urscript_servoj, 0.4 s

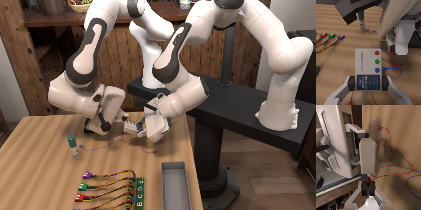R joints 10 42 4 86 47 90 -46, 613 -66 103, -59 64 -50, 34 -37 -87, 4. L joints -83 -54 112 123 140 48 72, 612 12 83, 57 -61 -56, -73 -68 0, 45. Camera 1172 545 673, -66 -53 -54, -60 80 -4
servoj([0.1776, 0.7318, 0.0723, 1.5067, 0.8194, 1.5765, -0.7945]) # right
rq_move(244) # right
servoj([-1.4432, -0.9491, 1.9477, 2.1474, 2.4448, 0.8294, 1.2506]) # left
rq_move(113) # left

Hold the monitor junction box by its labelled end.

servoj([0.1815, 0.7571, 0.0780, 1.4638, 0.8218, 1.5824, -0.7766]) # right
rq_move(254) # right
rq_move(145) # left
